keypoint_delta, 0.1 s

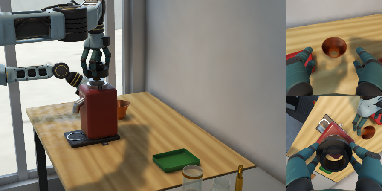R -165 380 1383, 0 100 0, 41 1 91, 66, tips 19 -41 131, 19 41 131, -19 43 131, -19 -43 131. L -146 553 1562, 81 57 10, 13 0 -99, 102, tips 19 59 131, 19 -59 131, -19 -59 131, -19 59 131. Base. Camera 642, 0 33 95, 100 -1 0

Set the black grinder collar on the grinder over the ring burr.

R500520500507502515494500488t499528494i500457488m500456488r500543489 L501500499500500505502500496t500499499i500501499m500500500r500501500 B500500500
